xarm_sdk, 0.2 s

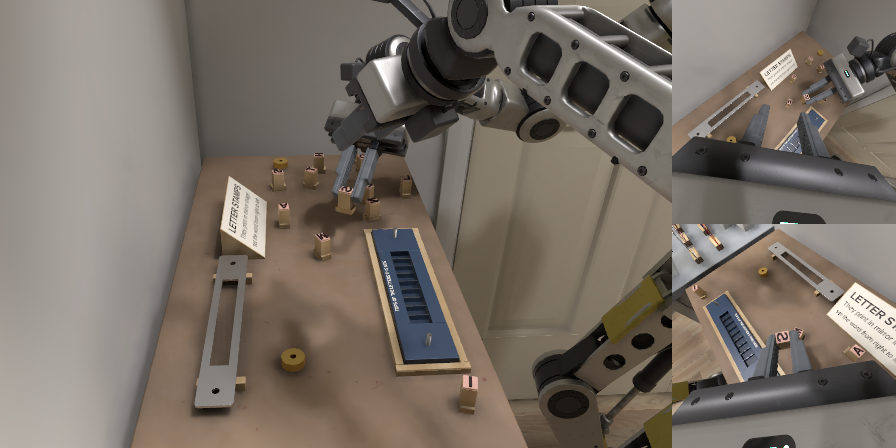R 538 10 92, 21 72 -66, 96 -27 0, 17. L 511 151 235, 50 -52 -69, -72 -70 1, 40. Base. Camera 473 725 468, 10 -85 -51, -99 -13 2
right.set_servo_cartesian([537.9, 9.9, 91.8, 179.7, -48.9, 74.6])
right.set_gripper_position(133)
left.set_servo_cartesian([511.5, 150.6, 235.1, 179.0, -46.1, -45.1])
left.set_gripper_position(311)
base.move(0.0, 0.0, 0.0)

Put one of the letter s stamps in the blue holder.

right.set_servo_cartesian([494.3, 51.8, 90.1, 180.3, -48.7, 87.6])
right.set_gripper_position(108)
left.set_servo_cartesian([511.5, 150.9, 234.7, 179.0, -46.1, -45.1])
base.move(0.2, 0.0, 0.0)
